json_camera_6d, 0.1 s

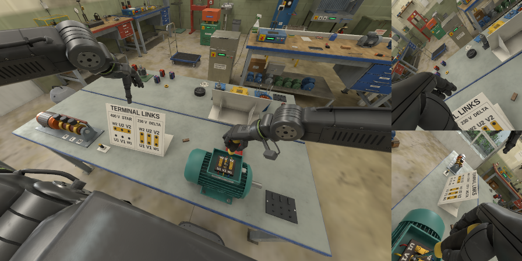R 139 60 481, 3 61 79, -87 -37 32, 23, tips 13 21 104, 18 55 105, 3 60 105, -11 50 102, -23 53 91. L -220 -138 476, 0 64 76, -12 76 -64, 81, tips 13 10 103, 18 -89 104, 3 -90 105, -11 -90 102, -24 -88 86. Base. Camera 803, 0 -64 -77
{"right": {"position": [0.139, 0.060, 0.481], "rotation": [-0.490, 0.701, -0.518, -0.871, -0.373, 0.320], "gripper": 0.023, "thumb": [0.013, 0.021, 0.104], "index": [0.018, 0.055, 0.105], "middle": [0.003, 0.060, 0.105], "ring": [-0.011, 0.050, 0.102], "little": [-0.023, 0.053, 0.091]}, "left": {"position": [-0.220, -0.138, 0.476], "rotation": [0.992, 0.095, -0.081, -0.125, 0.759, -0.640], "gripper": 0.081, "thumb": [0.013, 0.010, 0.103], "index": [0.018, -0.089, 0.104], "middle": [0.003, -0.090, 0.105], "ring": [-0.011, -0.090, 0.102], "little": [-0.024, -0.088, 0.086]}, "base": [0.000, 0.000, 0.000]}

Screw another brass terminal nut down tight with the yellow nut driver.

{"right": {"position": [0.139, 0.060, 0.481], "rotation": [-0.490, 0.701, -0.518, -0.871, -0.373, 0.320], "gripper": 0.008, "thumb": [0.015, 0.046, 0.095], "index": [0.017, 0.041, 0.101], "middle": [0.004, 0.051, 0.102], "ring": [-0.010, 0.049, 0.101], "little": [-0.023, 0.052, 0.091]}, "left": {"position": [-0.220, -0.138, 0.476], "rotation": [0.992, 0.095, -0.081, -0.125, 0.759, -0.639], "gripper": 0.081, "thumb": [0.013, 0.010, 0.103], "index": [0.018, -0.089, 0.104], "middle": [0.003, -0.090, 0.105], "ring": [-0.011, -0.090, 0.102], "little": [-0.024, -0.088, 0.086]}, "base": [0.000, 0.000, 0.000]}
